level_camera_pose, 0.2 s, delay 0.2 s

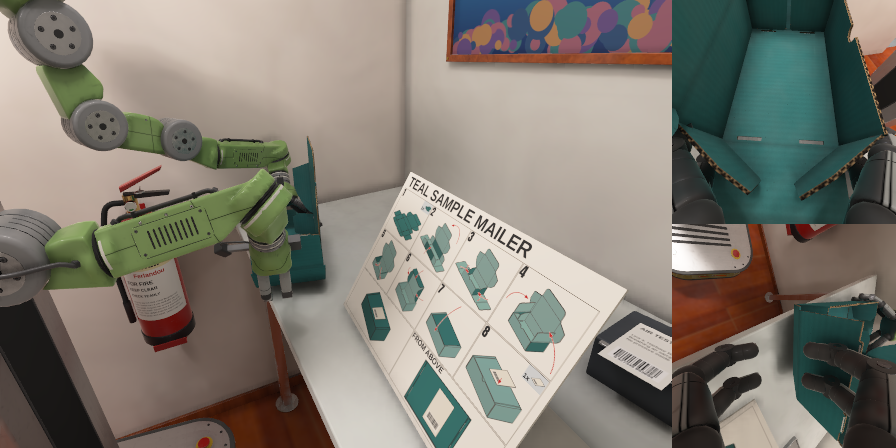R -143 399 649, -9 82 57, -12 -58 81, 44, tips 18 -33 132, 18 27 130, -18 26 130, -18 -33 132. L -167 464 962, 12 71 -70, -99 1 -17, 126, tips 17 86 138, 18 -92 135, -18 -79 143, -18 77 143. Base. Camera 490, -3 42 91, 100 7 0
R464600412491582557488442581044t500500500i500500500m500500500r500500500 L458616491512571430401501483126t500500500i500500500m500500500r500500500 B500500500

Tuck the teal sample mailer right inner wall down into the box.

R461604430490573568490431572051t500500499i500507502m500508502 L458617489513571430401501483126t501498502i500503502m500496498r500503500
